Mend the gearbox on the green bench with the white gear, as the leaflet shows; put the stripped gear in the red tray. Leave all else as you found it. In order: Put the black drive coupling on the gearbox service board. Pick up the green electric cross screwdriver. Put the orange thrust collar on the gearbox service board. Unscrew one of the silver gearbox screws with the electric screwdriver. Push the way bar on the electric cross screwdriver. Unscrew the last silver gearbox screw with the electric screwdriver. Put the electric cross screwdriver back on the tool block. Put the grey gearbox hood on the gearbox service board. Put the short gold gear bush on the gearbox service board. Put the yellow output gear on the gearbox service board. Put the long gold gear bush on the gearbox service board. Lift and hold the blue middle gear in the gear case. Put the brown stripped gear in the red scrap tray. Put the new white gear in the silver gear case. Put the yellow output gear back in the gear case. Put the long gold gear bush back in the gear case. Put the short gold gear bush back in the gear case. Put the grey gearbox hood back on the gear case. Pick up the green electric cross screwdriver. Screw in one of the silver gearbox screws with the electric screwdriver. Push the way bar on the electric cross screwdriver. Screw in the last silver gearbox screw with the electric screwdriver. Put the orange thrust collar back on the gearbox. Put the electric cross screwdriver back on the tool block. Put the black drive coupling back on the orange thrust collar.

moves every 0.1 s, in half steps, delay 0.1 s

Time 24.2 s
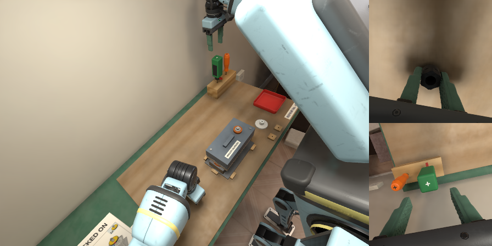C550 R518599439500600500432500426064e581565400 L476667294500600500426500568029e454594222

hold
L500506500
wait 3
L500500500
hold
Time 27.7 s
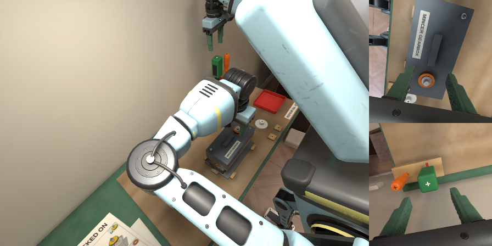C550 R518599439500600500432500426064e581565400 L523631342500600500426500567053e470574286

L513514515
hold
hold
hold
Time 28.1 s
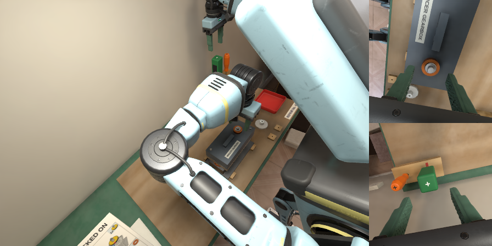C550 R518599439500600500432500426064e581565400 L528633347500600500426500568053e474576291

R501514501 L500516500e500500500
R503532503 L500530500
R503556506 L499536499
R503574506499500501500 L500534500
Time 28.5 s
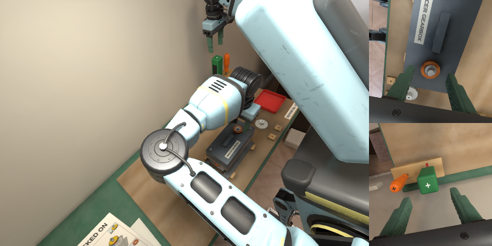C550 R518602439500600500432500426064e582567401 L528636347500600500426500567053e474576291

R504582504 L500522500
R503580503
R500572500
R500562500
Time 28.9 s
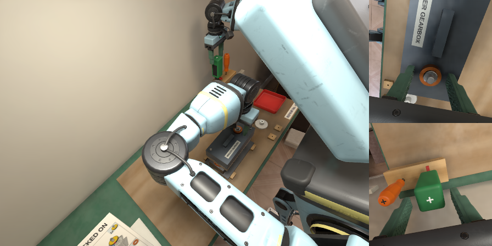C550 R518619440500600500432500426064e586575406 L528640347500600500426500568053e473579291

R500548500
R501534499
R500516500
R500506500
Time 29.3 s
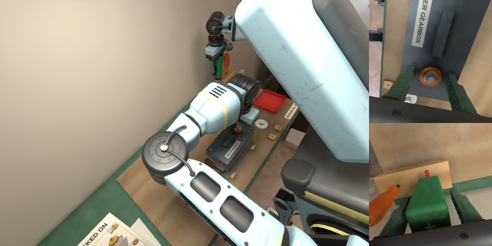C550 R518630440500600500432500426064e588580407 L528640346500600500426500568053e473579291

hold
R500500500500500500460 L500500500500500500460
R500498500500500500460 L500500500500500500460
R500498500500500500460 L500500500500500500460
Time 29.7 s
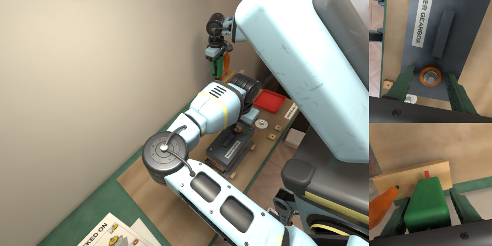C550 R518631440500600500432500426056e588581407 L528640346500600500426500568053e473579291

R500500500500500500460 L500500500500500500461
R499500499500500500490
R499500499500500500490
R500498500500500500490 L500498500
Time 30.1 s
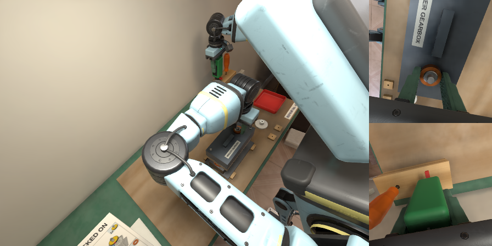C550 R518630440500600500432500426042e588581407 L528640346500600500426500568032e473579291

R500488500 L500484500
R500472500 L500468500
R500452500 L500456497
R500440500 L499448496
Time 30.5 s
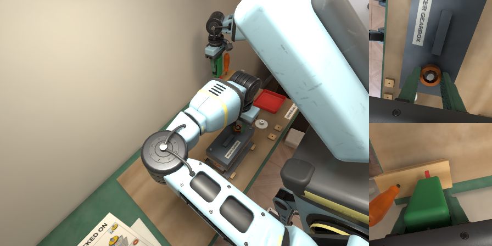C550 R518628440500600500432500426042e588580407 L528637347500600500426500568032e473577291

R500434500 L488454492
R499434499 L475464485
R499438499 L452482471e470486455
R500442497 L429498457
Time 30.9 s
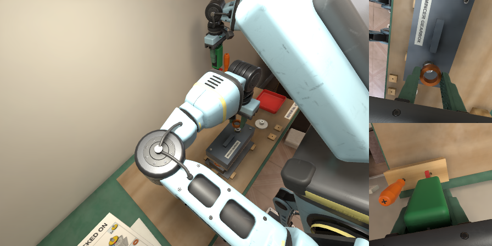C550 R518615440500600500432500426042e586573405 L525627345500600500426500567032e472573288

R497452484 L416512449
R496466466 L412522445
R493468439 L411522446
R492474416 L414526446
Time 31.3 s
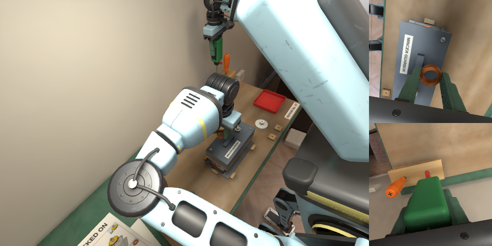C550 R518605437500600500432500426042e585568403 L508629334500600500426500568032e462575271

R489478402 L415530445e472518418
R488480397e510486499 L414532446e477516418
R490480396e502482493 L415538448e483526418
R488478395e495480491 L418542450e487528423
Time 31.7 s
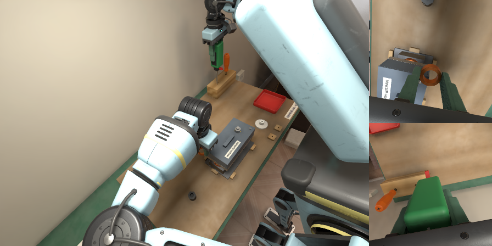C550 R515600417500600501432500426042e589565404 L489636323500600500426500568032e455580253

R487482396e486484488 L422552452e492528429
R487482396e481482485 L426560457e496528439
R487482396e477482480 L434572460e500532449
R488480397e473482479 L445580466
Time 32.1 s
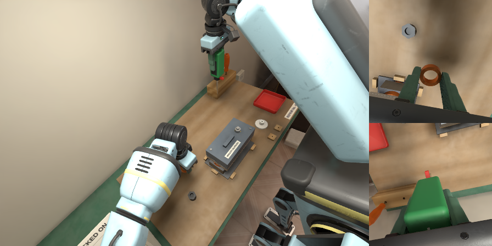C550 R513596394500600501432500426042e587561402 L471647312501600500426500568032e453586237

R489482402e470480476 L463580477
R489486413499500499500e472482474 L481572488
R493486436 L493552495
R496490460 L499534499
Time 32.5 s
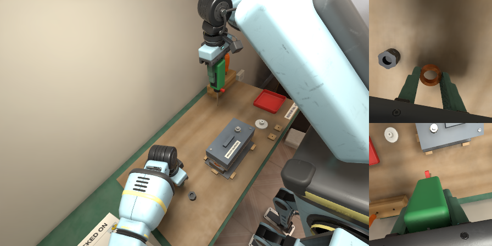C550 R510593373500600500432500426042e581557397 L463664307500600500426500568032e453593232

R498494483 L500524500
R499498496 L501520501
L501510501
L500504500
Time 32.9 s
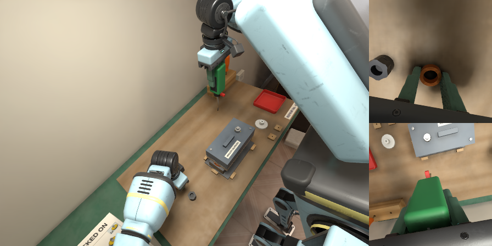C550 R509592368500600500432500426042e579556395 L462670307500600500426500568032e453596232

hold
hold
L500500500
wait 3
L500500500500500500519
